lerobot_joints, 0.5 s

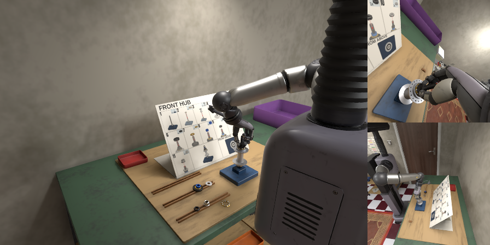R joints 128 65 38 111 -98 -102 153, 396 -356 154, 0 0 -100, -41 -91 0, 12, tips 13 28 104, 20 52 105, 5 52 105, -8 34 55. Torso joints 842. Base. Camera -15 343 549, 67 -65 -37, -70 -72 -1
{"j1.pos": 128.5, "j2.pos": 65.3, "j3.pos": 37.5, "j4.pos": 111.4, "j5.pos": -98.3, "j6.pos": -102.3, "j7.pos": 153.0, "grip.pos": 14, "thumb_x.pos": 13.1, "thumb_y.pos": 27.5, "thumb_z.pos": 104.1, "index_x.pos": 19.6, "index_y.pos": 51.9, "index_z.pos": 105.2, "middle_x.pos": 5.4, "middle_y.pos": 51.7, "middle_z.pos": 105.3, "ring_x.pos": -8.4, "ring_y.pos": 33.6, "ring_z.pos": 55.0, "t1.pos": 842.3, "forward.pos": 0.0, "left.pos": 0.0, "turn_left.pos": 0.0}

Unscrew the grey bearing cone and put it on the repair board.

{"j1.pos": 141.5, "j2.pos": 97.3, "j3.pos": 33.7, "j4.pos": 131.4, "j5.pos": -134.6, "j6.pos": -89.7, "j7.pos": 89.7, "grip.pos": 0, "thumb_x.pos": 13.4, "thumb_y.pos": 39.0, "thumb_z.pos": 100.0, "index_x.pos": 19.6, "index_y.pos": 45.9, "index_z.pos": 103.1, "middle_x.pos": 4.8, "middle_y.pos": 45.7, "middle_z.pos": 103.0, "ring_x.pos": -8.3, "ring_y.pos": 33.7, "ring_z.pos": 50.5, "t1.pos": 842.1, "forward.pos": 0.1, "left.pos": -0.1, "turn_left.pos": 0.0}
